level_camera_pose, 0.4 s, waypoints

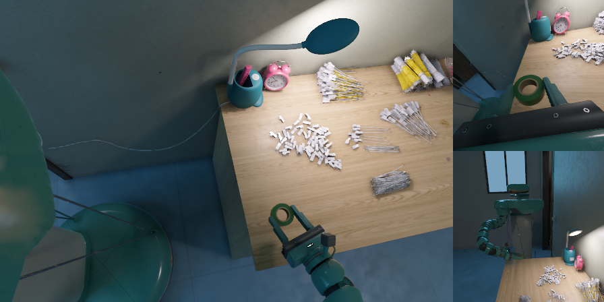R 228 766 127, -42 39 82, 89 1 45, 58. Camera 842, 9 92 37, 100 -10 0
R557691282458539582589501545058

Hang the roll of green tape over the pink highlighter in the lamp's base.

R551681317462537584592505540053
